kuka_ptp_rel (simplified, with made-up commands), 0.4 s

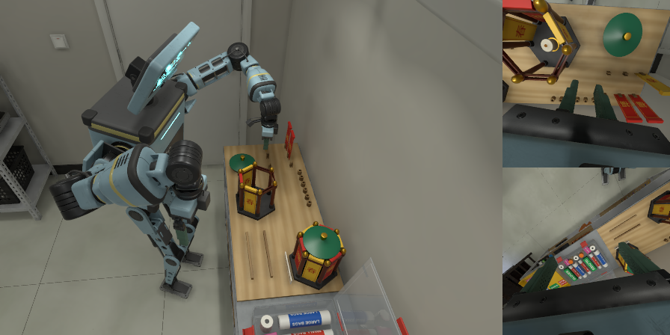R joints 164 52 -132 75 -58 115 -165, 378 -453 592, 0 0 -100, 0 100 0, 110. L joints 126 41 -123 104 109 -73 64, 442 230 283, -1 0 -100, -18 98 1, 29. Torso joints 517. Base. Camera 605 -877 1273, -14 68 -72, 97 24 4

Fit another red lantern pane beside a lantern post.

R: PTP_REL {A1 0.35, A2 0.09, A3 0.08, A4 0.15, A5 0.00, A6 0.15, A7 0.12}
L: PTP_REL {A1 -2.54, A2 4.84, A3 0.09, A4 -6.20, A5 -1.56, A6 -1.93, A7 7.33}
